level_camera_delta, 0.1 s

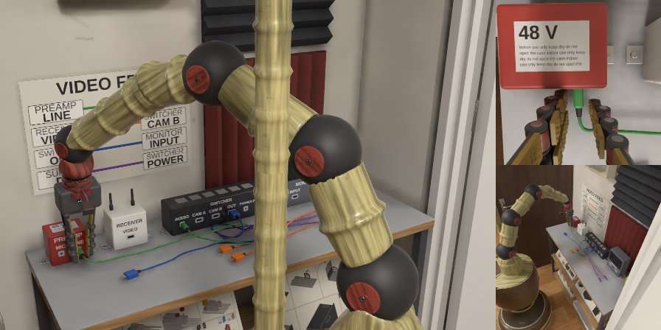R -386 673 1209, -8 99 14, 85 0 53, 25. Camera 1498, 0 36 93, 100 0 0

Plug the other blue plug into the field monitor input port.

R501497499500500500500
